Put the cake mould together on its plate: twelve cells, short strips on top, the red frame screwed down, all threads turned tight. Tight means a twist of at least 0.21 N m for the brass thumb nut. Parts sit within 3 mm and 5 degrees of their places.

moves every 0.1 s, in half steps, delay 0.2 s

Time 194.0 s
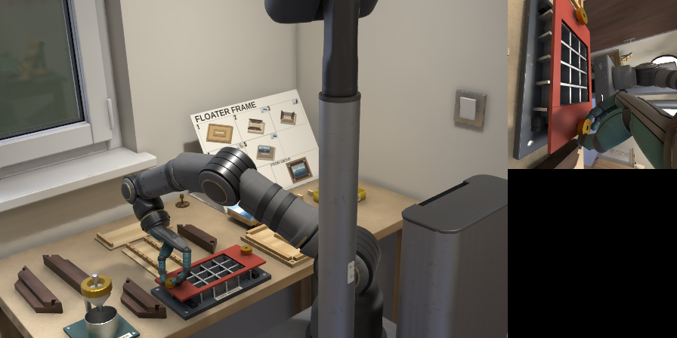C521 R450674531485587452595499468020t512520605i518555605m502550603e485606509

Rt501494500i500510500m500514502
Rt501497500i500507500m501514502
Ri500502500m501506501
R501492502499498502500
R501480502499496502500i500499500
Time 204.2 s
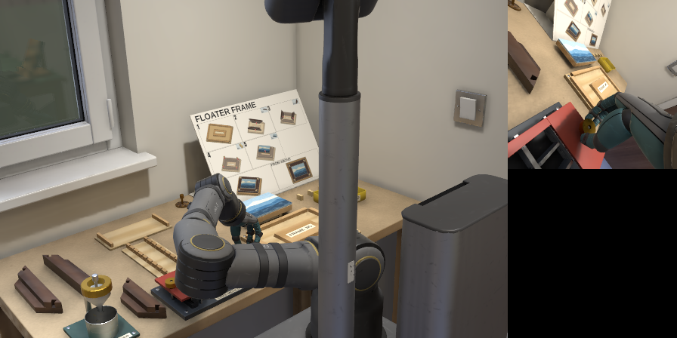C521 R489674565499600501567499574018t509524604i518555605m503555605e476627464

hold
hold
hold
R501502498498514499500
R501502498498526499500
R501502498498544499500
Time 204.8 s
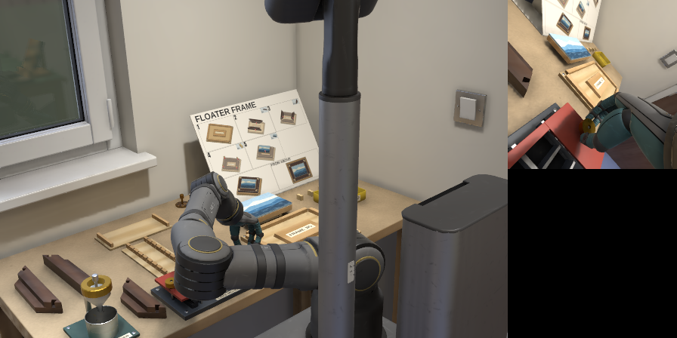C521 R489674565500600501572500569019t509524604i518555605m503555605e476628466

R502502499498556499500
R502502499498558499500
R502500501498552499500
hold
hold
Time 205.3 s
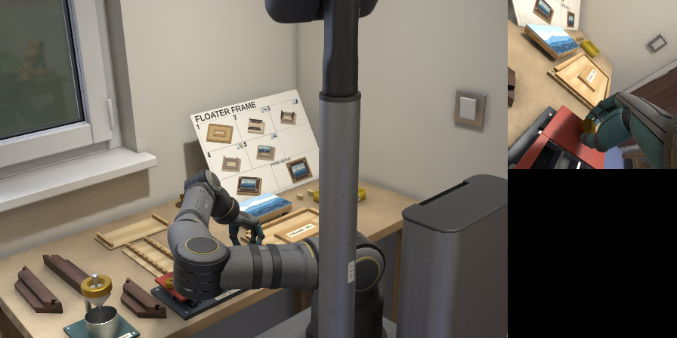C521 R489674565500600501587500550019t509524604i518556605m503556606e474630470

R503502497496510499500t507518493m501488495
Rt504517494i499485495
hold
hold
Rt502513496i499489497m500491497
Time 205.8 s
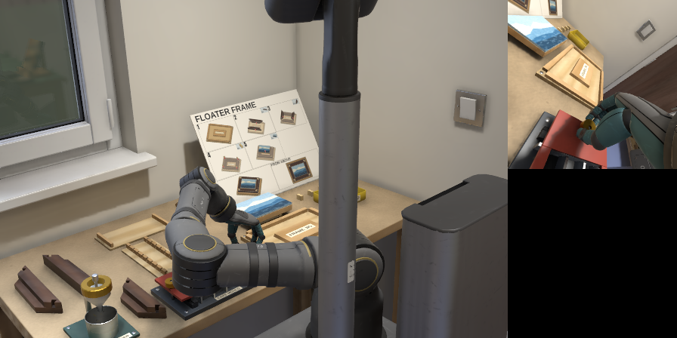C521 R489674565500600501593499537017t518525604i517555605m503556606e473631474

R502502494t501505499i500496499m500497499
Rt501500500i500501500m500501500
Rt501499500i500501500m500501500
Rt500498500i499501500m500501500
Rt500497500i499501500m500501500
Rt499494500i499504499m500505499
Rt497493501i500506500m500505499
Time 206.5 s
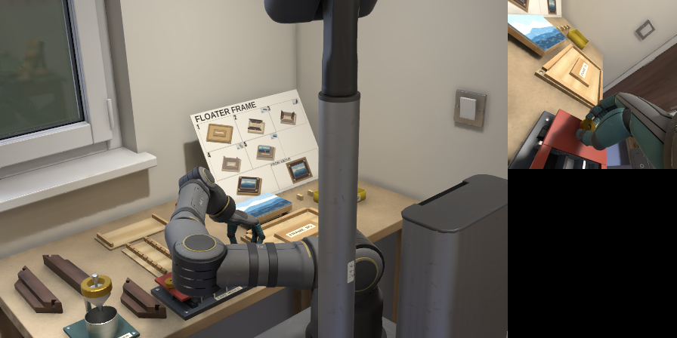C521 R489674565500600501593499536022t518524604i518558605m503559606e473631474

Rt496494500i500506499m500503499
Rt496497500i500503500
Ri500499500
hold
Rt499499500
